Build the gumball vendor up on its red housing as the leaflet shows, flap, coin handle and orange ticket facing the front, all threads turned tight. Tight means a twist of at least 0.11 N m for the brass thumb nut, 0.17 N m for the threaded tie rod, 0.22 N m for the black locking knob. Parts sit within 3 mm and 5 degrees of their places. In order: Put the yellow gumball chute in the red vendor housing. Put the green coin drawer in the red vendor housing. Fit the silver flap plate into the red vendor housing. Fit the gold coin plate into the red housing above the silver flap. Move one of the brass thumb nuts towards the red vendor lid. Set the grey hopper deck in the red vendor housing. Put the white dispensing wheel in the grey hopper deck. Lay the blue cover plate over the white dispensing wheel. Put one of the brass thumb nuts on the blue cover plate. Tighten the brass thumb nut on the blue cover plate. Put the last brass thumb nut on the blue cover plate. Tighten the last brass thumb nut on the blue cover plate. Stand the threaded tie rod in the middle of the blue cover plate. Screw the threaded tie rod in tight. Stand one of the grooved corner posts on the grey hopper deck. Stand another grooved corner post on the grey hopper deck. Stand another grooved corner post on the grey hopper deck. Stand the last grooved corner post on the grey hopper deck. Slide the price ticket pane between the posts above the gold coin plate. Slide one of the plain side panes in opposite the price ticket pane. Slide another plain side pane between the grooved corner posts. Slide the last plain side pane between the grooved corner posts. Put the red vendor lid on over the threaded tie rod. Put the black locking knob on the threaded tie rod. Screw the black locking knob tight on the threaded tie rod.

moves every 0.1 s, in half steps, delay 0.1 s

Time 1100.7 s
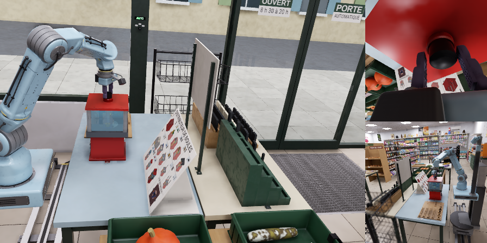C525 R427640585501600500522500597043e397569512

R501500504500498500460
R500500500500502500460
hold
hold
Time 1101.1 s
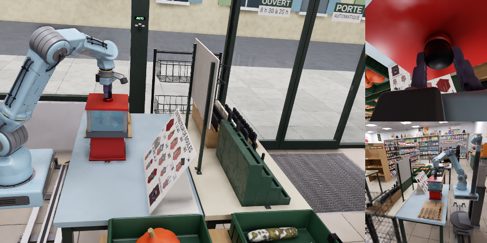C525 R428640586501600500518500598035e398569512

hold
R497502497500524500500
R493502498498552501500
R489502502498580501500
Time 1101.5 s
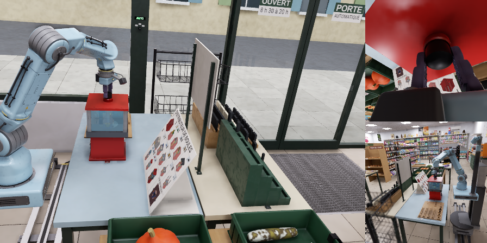C525 R427640586501600500535500594035e396568513

R485502505500598500500e469486519
R488502508500606500500
R489502509500608500500
R492502512500606500500
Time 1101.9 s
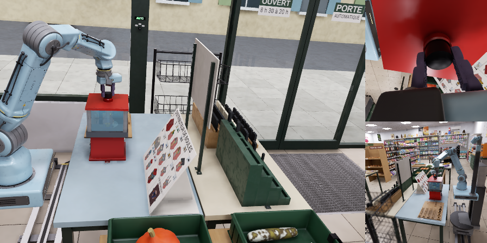C525 R425640588501600500585499553035e391566517

R495502512500606500500
R498502513500606500500
R501502513500608500500
R503502513498608501500
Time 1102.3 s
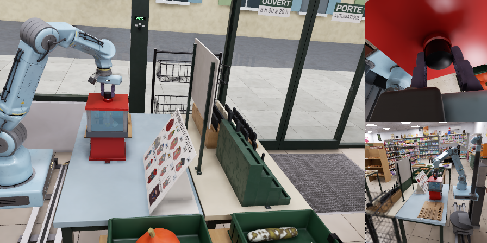C525 R424640592501600500595499469035e385564523

R508502512500608500500e502502517
R509502511500604500500
R512502508500606500500
R514502507500606500500
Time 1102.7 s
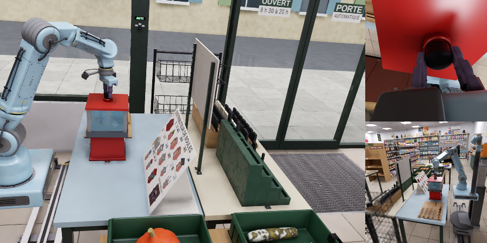C525 R426640594501600500545500411035e385565527

R515502502500606500500
R516502500500610500500
R516502497500610500500
R516502494500610500500
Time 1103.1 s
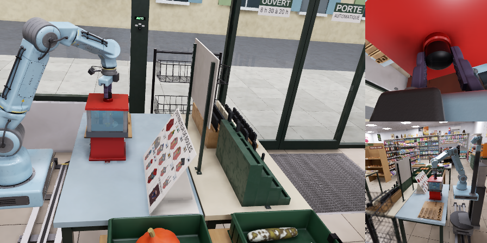C525 R430640594501600500467500406035e384565530

R515502490500610500500
R514502488500610500500e496498501
R511502485500608500500e493498498
R507502483500608500500
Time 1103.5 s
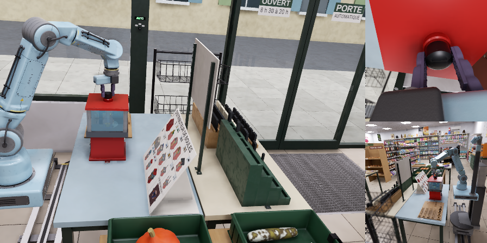C525 R432640592501600500409501459035e383565531

R505502485500600500500
R504502486500576500500
R505502490500548500510
R506502495499522498508
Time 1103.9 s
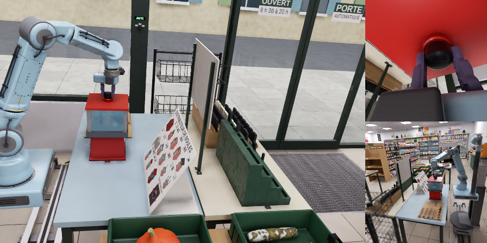C525 R433640589501600499401501516038e381564532

R506500500500492500500
R501498507500464500500
R499500511500436500500
R498500515500410500500
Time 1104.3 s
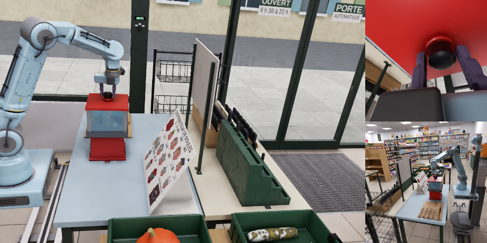C525 R434640590501600499400501492043e382564532

R494500518500396500500
R492500518500392500500
R488500516500392500500e515504493
R484500512500392500500e514502488
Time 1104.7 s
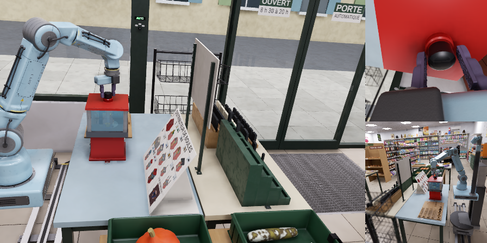C525 R432640594501600500436501423043e384565531

R481500509500392500500
R480500504500394500500
R480500501500392500500
R480500496500394500500
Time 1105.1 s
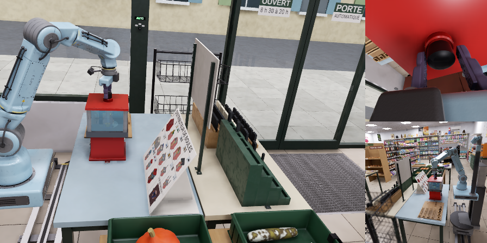C525 R428640595501600500512500401043e385565529

R481500493500394500500
R484500490500394500500
R488500486500396500500e506500479
R490500485500398500500e507500478
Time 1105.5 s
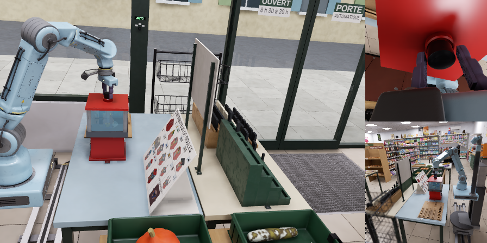C525 R424640593501600501580500440043e385564525

R493500482500398500500e504500478
R494500481500398500500e507500478
R499500480500396500500
R504500480500398500500
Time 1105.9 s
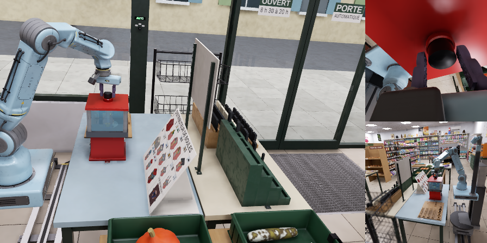C525 R423640589500600500599500513043e387564520

R507500483500398500500
R511500485500398500500
R514500485500396500500
R516500488500400500500e540518473
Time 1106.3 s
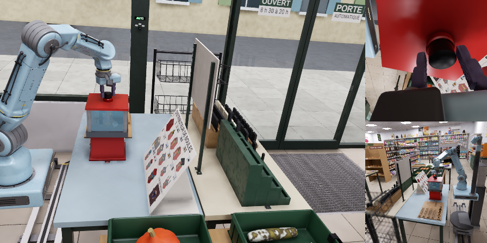C525 R425640586500600500561500579043e392566515

R515500493500414500500
R510502496500440500500
R504500502500468500500
R502500506500490500460
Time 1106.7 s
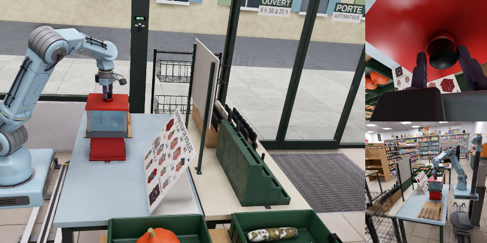C525 R427640585501600500519500598043e398569511

R501500504500500500460
R500500500500502500460
hold
R499500496
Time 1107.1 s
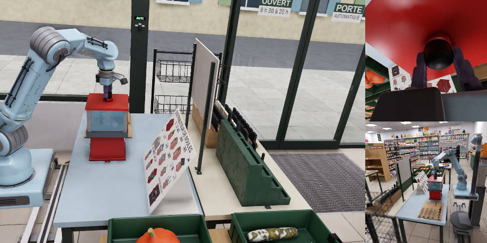C525 R428640586501600500518500598035e398569512

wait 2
R495500497498524501500
R490500498498552501500
R487500501498578501500
R485500505498600501500
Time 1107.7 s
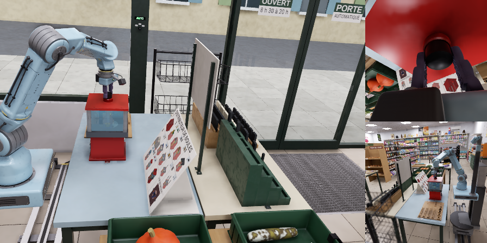C525 R427640586500600500542500591035e394567514

R485500507499606498500e469486522
R488500510497606500500e474490522
R492500512498604501500e476492524
R493500514500606500500e478494524
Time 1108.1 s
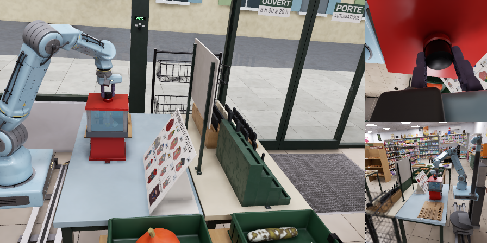C525 R424640589501600500593500536035e388565519

R496500514500606500500e484496522
R501500513500606500500
R503500513500606500500
R508500512500604500500
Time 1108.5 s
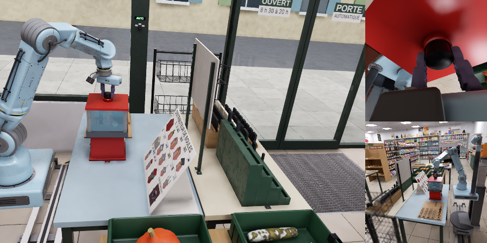C525 R424640592501600500591500459035e386565524

R509500511500606500500
R512500508500606500500
R514500507500604500500
R515500502500604500500
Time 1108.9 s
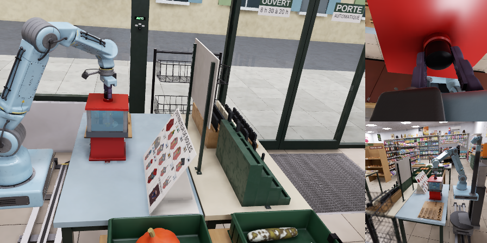C525 R427640594501600500536500407035e385565528

R516500500500608500500
R517500496500610500500e499502508
R518500493500610500500e500500506
R515500490499606498500e495498507
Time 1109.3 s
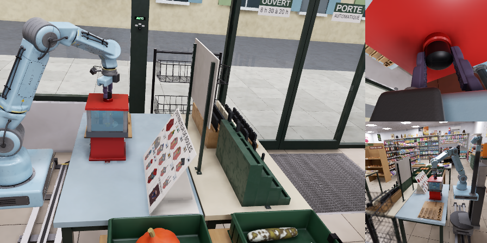C525 R430640594501600500457500410035e384565531

R512500487499608498500e491498505
R510500484500610500500
R508500482500608500500
R506500482500596500500
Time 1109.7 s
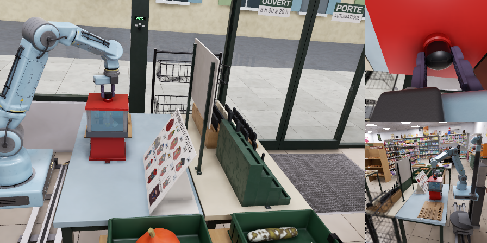C525 R432640592501600500405501470035e382564532

R502500485500574500500
R504500489500550500510
R506500492500522500508
R504500499500492500500
